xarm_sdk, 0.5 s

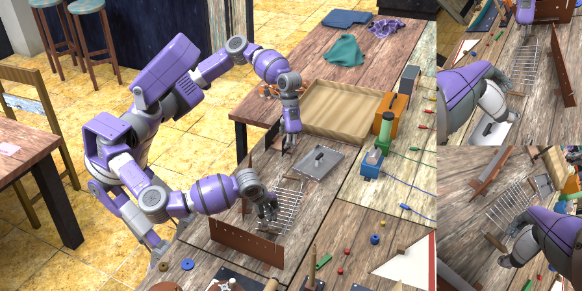R 637 -89 74, 35 -19 -92, -14 96 -25, 48, tips 15 15 124, 24 78 125, 7 79 125, -9 40 66. L 553 224 185, -26 12 -96, -69 67 27, 48, tips 15 -15 124, 24 -78 125, 7 -78 125, -10 -40 66. Base. Camera 1078 -996 1153, -45 66 -60, 85 51 -8
right.set_servo_cartesian([637.0, -88.7, 74.3, -165.0, 17.8, -167.1])
right.set_gripper_position(428)
right.move_thumb(15.2, 15.0, 124.4)
right.move_index(23.7, 78.1, 125.4)
right.move_middle(6.7, 78.7, 125.4)
right.move_ring(-9.5, 40.3, 65.8)
left.set_servo_cartesian([552.9, 224.0, 185.4, 164.0, -5.0, -132.6])
left.set_gripper_position(427)
left.move_thumb(15.2, -15.0, 124.4)
left.move_index(23.7, -78.1, 125.4)
left.move_middle(6.6, -78.3, 125.4)
left.move_ring(-9.5, -40.3, 65.7)
base.move(0.0, 0.0, 0.0)

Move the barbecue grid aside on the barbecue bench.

right.set_servo_cartesian([637.0, -88.8, 74.2, -165.0, 17.8, -167.1])
right.move_thumb(15.2, 14.9, 124.4)
right.move_index(22.9, 78.5, 125.4)
right.move_middle(6.8, 78.8, 125.4)
right.move_ring(-9.5, 40.3, 65.7)
left.set_servo_cartesian([572.6, 212.0, 139.7, 164.7, 5.5, -152.4])
left.set_gripper_position(428)
left.move_thumb(15.2, -14.9, 124.4)
left.move_middle(6.8, -77.9, 125.4)
left.move_ring(-9.5, -40.3, 65.6)
base.move(-0.2, 0.2, 0.0)
